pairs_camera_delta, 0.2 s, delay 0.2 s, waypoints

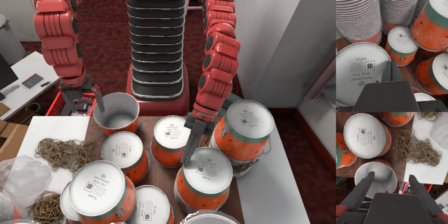R -262 -11 743, -2 59 81, -100 0 -3, 80. L 52 142 675, -32 92 24, -93 -36 10, 1. Camera 1407, 2 -59 -81

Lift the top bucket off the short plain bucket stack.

R: position x=+0 y=+0 z=+0 rotation rx=-0.1 ry=+0.0 rz=+0.0 | L: position x=+2 y=-40 z=-54 rotation rx=+0.3 ry=+0.3 rz=-0.5
